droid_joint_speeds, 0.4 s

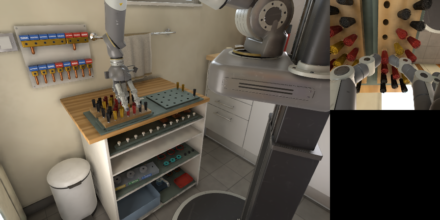R joints -24 62 -42 97 40 56 149, 609 -57 93, -5 3 -100, -88 48 5, 12, tips 0 -19 176, 30 111 167, 0 16 179, -30 112 167. Torso joints 870. Base. Camera 63 660 485, 36 -82 -45, -91 -40 1

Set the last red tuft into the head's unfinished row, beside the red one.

[0.00, 0.01, 0.00, -0.01, 0.01, 0.00, 0.00, 1.00, 0.000, 0.000, 0.000, 0.000, 0.000, 0.000, 0.000, 0.000, 0.000, 0.000, 0.000, 0.000, 0.000, 0.000, 0.000, 0.000]
